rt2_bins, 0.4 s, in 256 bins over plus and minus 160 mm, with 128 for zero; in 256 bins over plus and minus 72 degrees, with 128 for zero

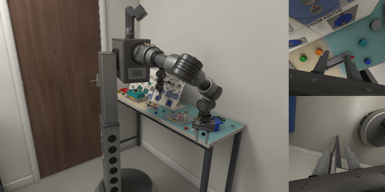R 289 -555 102, 0 0 -100, -74 68 0, 39. L 385 203 104, 1 0 -100, -35 -94 0, 40. Base. Camera -311 -1300 639, 32 90 -30, 94 -34 1

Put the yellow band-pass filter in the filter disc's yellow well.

0 168 189 126 128 128 128 165 110 193 114 128 128 100 163 128 128 128
